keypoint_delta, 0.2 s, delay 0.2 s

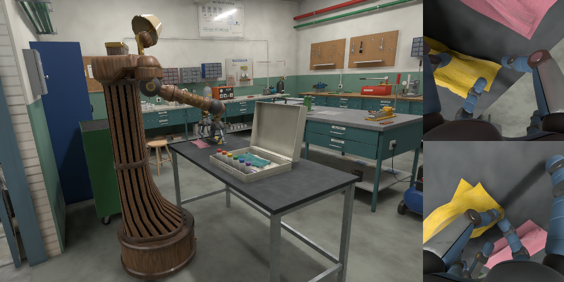R 29 561 2114, 0 100 0, -93 0 -37, 0, tips 0 1 176, 116 0 177, 0 21 175, -116 0 177. L -76 560 2287, 0 100 0, -95 0 -31, 47, tips 0 33 179, 142 0 161, 0 -33 179, -147 0 157. Base. Camera 590, -1 26 97, 100 5 0

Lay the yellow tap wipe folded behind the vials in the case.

R500500500496500498504500502t500515489i500500500m500479488r500500500 L497498498504501502496501499t500499500i502500498m500500500r501500500 B500500500
